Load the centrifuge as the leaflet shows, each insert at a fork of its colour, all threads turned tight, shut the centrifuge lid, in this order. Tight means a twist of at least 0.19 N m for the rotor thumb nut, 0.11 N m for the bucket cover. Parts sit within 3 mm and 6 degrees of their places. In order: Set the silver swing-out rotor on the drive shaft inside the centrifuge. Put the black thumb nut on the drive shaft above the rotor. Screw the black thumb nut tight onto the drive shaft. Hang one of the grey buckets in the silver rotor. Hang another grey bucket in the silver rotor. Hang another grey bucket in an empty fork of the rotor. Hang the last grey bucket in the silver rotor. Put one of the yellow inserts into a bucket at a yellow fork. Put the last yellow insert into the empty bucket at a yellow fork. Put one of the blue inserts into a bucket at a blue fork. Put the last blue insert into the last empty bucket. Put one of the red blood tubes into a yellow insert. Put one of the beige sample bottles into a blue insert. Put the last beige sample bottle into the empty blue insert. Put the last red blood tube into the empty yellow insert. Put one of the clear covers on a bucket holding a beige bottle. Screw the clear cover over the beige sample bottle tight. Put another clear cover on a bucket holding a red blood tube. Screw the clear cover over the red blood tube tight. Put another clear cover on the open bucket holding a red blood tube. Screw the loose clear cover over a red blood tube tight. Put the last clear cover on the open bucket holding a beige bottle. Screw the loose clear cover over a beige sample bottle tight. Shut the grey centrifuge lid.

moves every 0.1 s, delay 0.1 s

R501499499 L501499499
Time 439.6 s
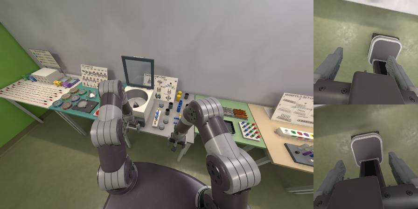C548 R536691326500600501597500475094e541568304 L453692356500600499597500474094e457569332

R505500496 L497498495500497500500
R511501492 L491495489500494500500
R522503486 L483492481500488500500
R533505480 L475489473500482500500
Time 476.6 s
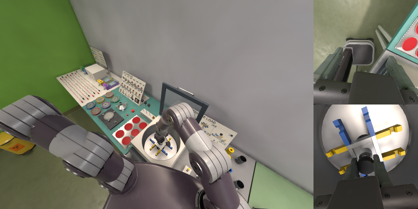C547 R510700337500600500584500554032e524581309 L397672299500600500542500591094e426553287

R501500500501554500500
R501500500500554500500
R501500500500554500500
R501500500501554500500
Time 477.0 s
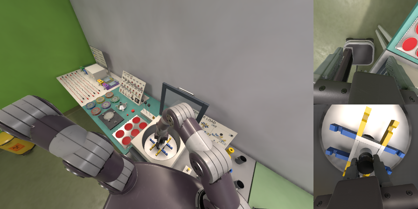C547 R510700337500600501599500485032e525581309 L397672299500600500542500591094e426553287

R501500500500554500500
R501500500500554500500
R501500500500554500500
R501500500500553500500
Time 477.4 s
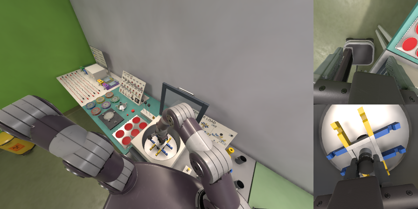C547 R510700337500600501548501412032e525581309 L397672299500600500542500591094e426553287

R501500500500549500500
R501500499500543500514
R501500499500526500500
hold
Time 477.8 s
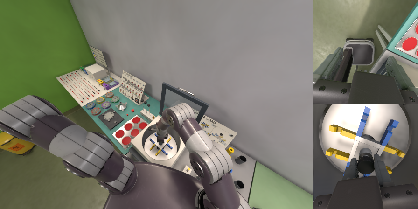C547 R510700337500600501476501403047e525581309 L397672299500600500542500591094e426553287

R501499499500501500500
R501499499500496500500
R501499499500478500500
R501500499500459500500
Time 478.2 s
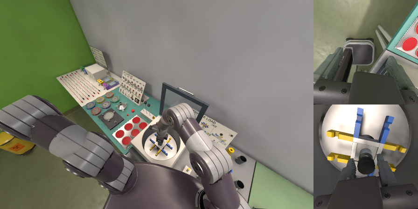C548 R510700337500600501470500404046e525581309 L397672299500600500542500591094e426553287

R501500499500449500500
R501499499500447500500
R501499499500447500500
R500499499500446500500e498498503 Le500500500
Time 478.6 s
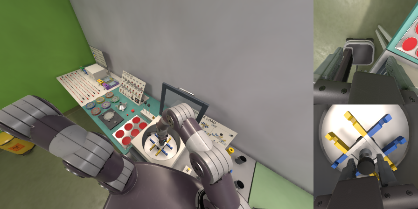C548 R510700337500600501539501408046e525581308 L397672299500600500542500591094e426553287

R500499500500446500500
R501500500500447500500
R501500499500447500500
R501499499500446500500
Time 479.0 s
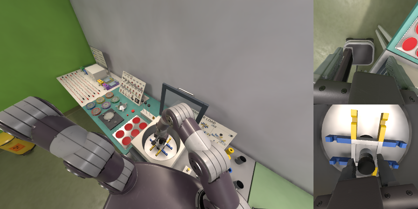C548 R510701337500600501594500466046e524582309 L397673299500600500542500591094e426554287

R501499499500446500500
R501499499500447500500
R501499499500447500500
R501499499500446500500
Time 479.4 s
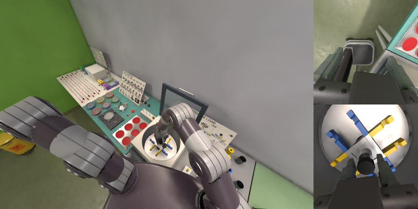C548 R510701337500600501589500545046e524582309 L397673299500600500542500591094e426554287

R501499499500446500500
R500500499500447500500
R500500500500447500500
R501499500500446500500
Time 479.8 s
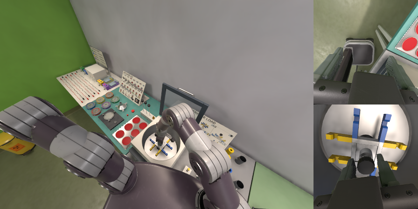C548 R510701337500600501529499596046e524582309 L397673299500600500542500591094e426554287

R501499499500446500500
R501499499500447500500
R501499499500447500500
R501499499500447500500
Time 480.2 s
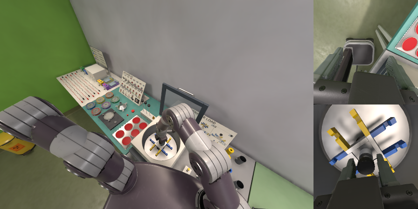C548 R510701337500600501450499586046e524582309 L397673299500600500542500591094e426554287

R501499499500446500500
R500499499500446500500
R500499499500448500500
R501499499500454501460
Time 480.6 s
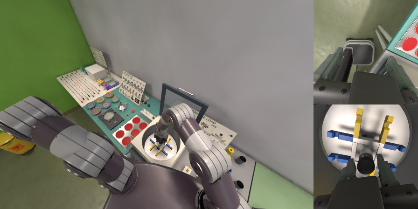C548 R510701337500600500403500523046e524582309 L397673299500600500542500591094e426554287

R501500499500472501460
R501500499501490500460
R501500499501498500490
R501500499500501500490
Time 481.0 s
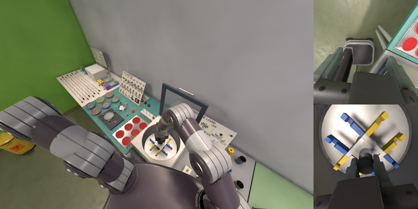C548 R510701337500600501402500478032e524582309 L397673299500600500542500591094e426554287

R501500499500501500490
hold
hold
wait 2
R501500499500522500500
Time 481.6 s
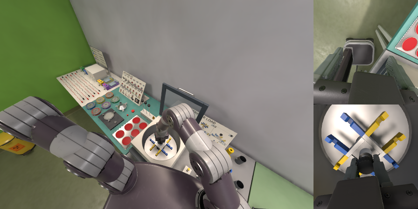C548 R510701337500600501402500478032e524582309 L397673299500600500542500591094e426554287

R501500499500545500500
R501500499500553500500
R501500499500553500500
R501500499500554500500
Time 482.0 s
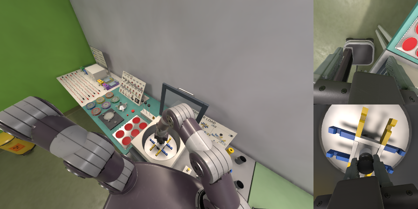C548 R510701337500600501405499531032e524582309 L397673299500600500542500591094e426554287

R501500499500554500500
R500500499500554500500
R500500499500554500500
R500500499500554500500
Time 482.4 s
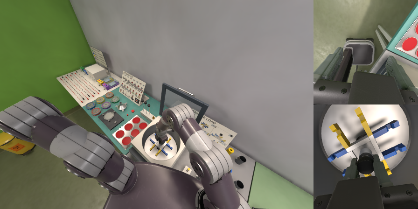C548 R510701337500600501458499591032e524582309 L397673299500600500542500591094e426554287

R500500499500554500500
R500500499500554500500
R500500500500554500500
R500500500500554500500
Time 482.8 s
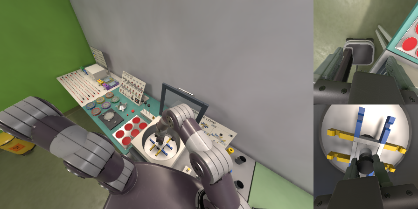C548 R510701337500600501528499596032e524582309 L397673299500600500542500591094e426554287

R500500500501554500500
R500500500501554500500
R501500500500554500500
R501500500501554500500
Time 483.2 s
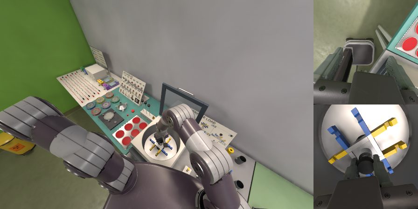C547 R510701337500600501589500545032e524582309 L397673299500600500542500591094e426554287

R501500500501554500500
R501500500500554500500
R501500500500554500500
R501500500501554500500
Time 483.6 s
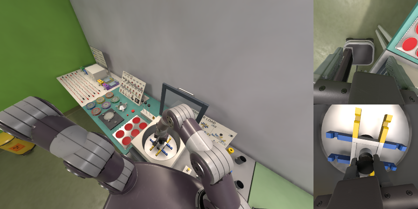C547 R510701337500600500590500456032e525582309 L397673299500600500542500591094e426554287

R501500500501554500500
R501500500500554500500
R501500500500553500500
R501500500501550500500
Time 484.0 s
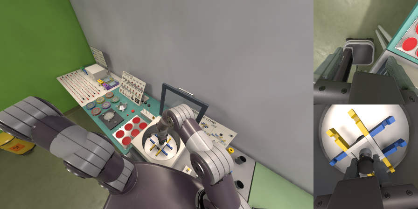C548 R510701337500600500529501404032e525582308 L397673299500600500542500591094e426554287

R501500499501543500514
R501500499500526500500
hold
hold
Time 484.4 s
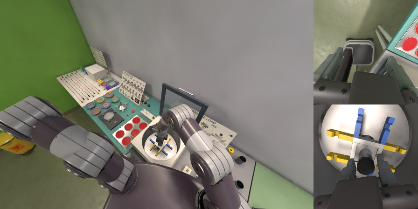C548 R510701337500600500469500405046e525582308 L397673299500600500542500591094e426554287

R501499500501496500500
R501499499501478500500
R501499499500459500500
R501500499500449500500
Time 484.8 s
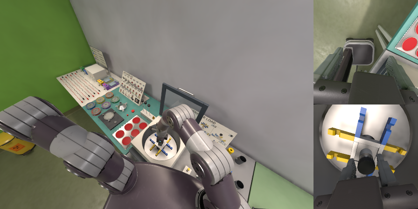C548 R510701337500600501482501402046e525582308 L397673299500600500542500591094e426554287

R501500499500447500500
R501499499500446500500
R501499499500446500500
R501499499500447500500
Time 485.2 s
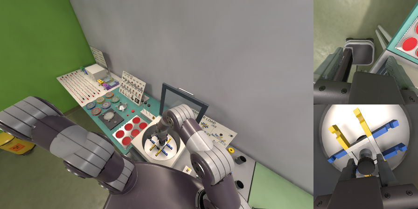C548 R510701337500600501557501418046e525582308 L397673299500600500542500591094e426554287

R500499499500447500500
R500500499500446500500
R501500499500446499500
R501499499500447499500
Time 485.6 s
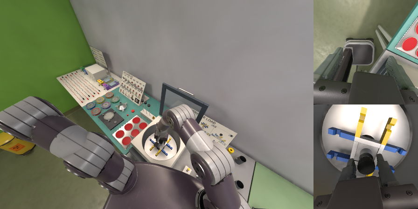C548 R510701337499600501599501486046e525582308 L397673299500600500542500591094e426554287

R501499499500447500500
R501500499500446500500
R501500499500446500500
R501499499500447500500
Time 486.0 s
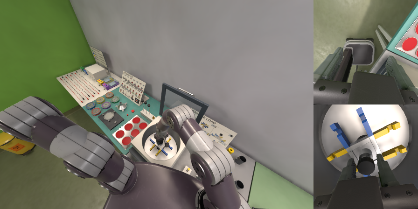C548 R510701337500600501578500562046e525582308 L397673299500600500542500591094e426554287

R501499500500447500500
R501499500500447500500
R501499499500446500500
R500499499501446500500
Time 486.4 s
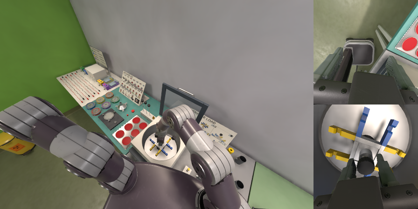C548 R510701337499600501509500600046e525583308 L397673299500600500542500591094e426554287

R500499499501447500500
R501499499500447500500
R501499500500446500500
R501499500500446500500
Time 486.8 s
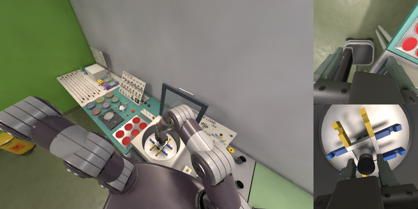C548 R510701337500600501434499575046e525583308 L397673299500600500542500591094e426554287

R501499499500447500500
R501500499501449500500
R500500499501454500460
R500499499500471500460
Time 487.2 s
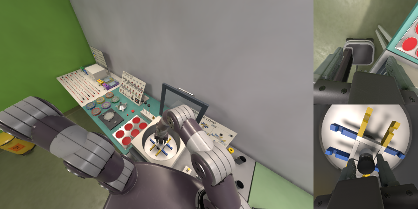C548 R510701337500600501400500504046e525583308 L397673299500600500542500591094e426554287

R501499499500490500467
hold
hold
hold
R501499499500522500500
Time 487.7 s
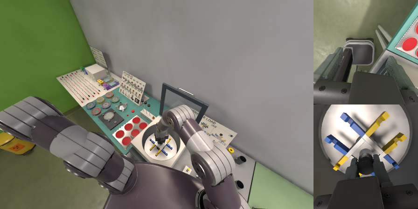C548 R510701337500600501402500478032e525583308 L397673299500600500542500591094e426554287

R501499499500545500500
R501499499500553500500
R501499499500553500500
R501499499500554500500
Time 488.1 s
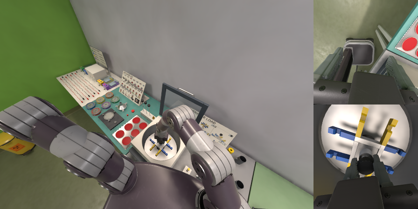C548 R510701337500600501405500531032e525583308 L397673299500600500542500591094e426554287

R501499499500554500500
R501499499500554501500
R500499499500554501500
R500499499500554500500
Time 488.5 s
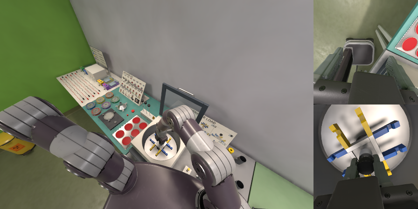C548 R510701337500600501458499591032e525583308 L397673299500600500542500591094e426554287

R500499499500554500500
R500499499500554500500
R501499500500554500500
R501499500501554500500
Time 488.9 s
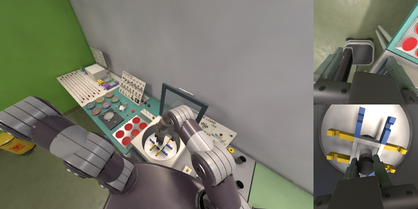C548 R510701337500600500537500593032e525583308 L397673299500600500542500591094e426554287

R501499500501554500500
R501499500500554500500
R501499500500554500500
R501499500501554500500
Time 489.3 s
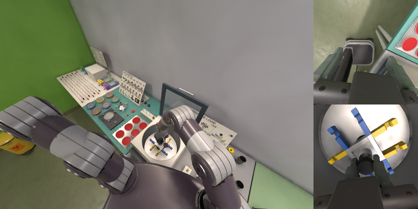C548 R510701337500600500593500536032e525583308 L397673299500600500542500591094e426554287

R501499500501554500500
R501499500500554500500
R501499500500554500500
R501499500500554500500
